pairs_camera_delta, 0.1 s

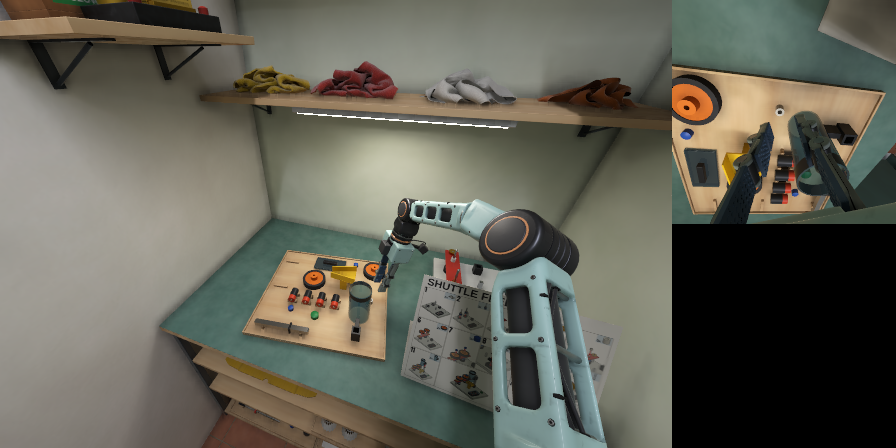R 153 197 840, -24 84 49, 21 54 -81, 33. Base. Camera 756, 0 -83 -56

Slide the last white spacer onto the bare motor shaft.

position x=-20 y=+27 z=+19 rotation rx=+0.3 ry=+0.5 rz=+2.3 | base forward=+0 left=+0 turn_left=+0.0
